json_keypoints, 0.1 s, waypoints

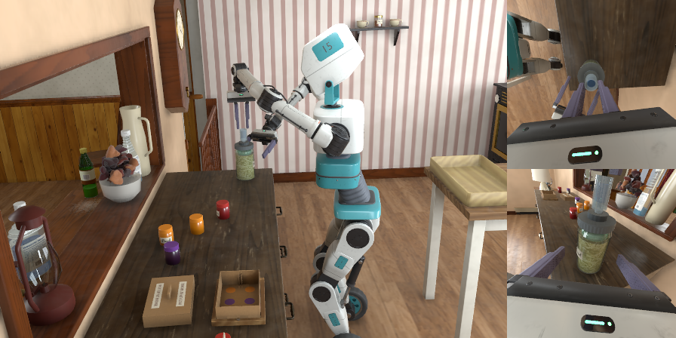R 459 -106 104, 31 87 -37, 94 -34 0, 128. L 483 -45 261, 0 0 -100, 96 26 0, 32. Base. Camera 8 2053 837, 19 -92 -35, -98 -18 -5
{"right": {"points": [421.0, -210.8, 148.9, 389.1, -80.9, 104.2, 528.3, -131.1, 103.9]}, "left": {"points": [482.8, -45.5, 380.5, 508.3, -38.5, 260.6, 457.8, -52.3, 260.4]}, "base": [0.0, 0.0, 0.000]}

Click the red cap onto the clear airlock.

{"right": {"points": [414.9, -213.4, 167.0, 382.6, -83.7, 122.2, 522.0, -133.4, 122.3]}, "left": {"points": [482.3, -45.2, 394.6, 507.9, -38.4, 274.7, 457.5, -52.2, 274.5]}}
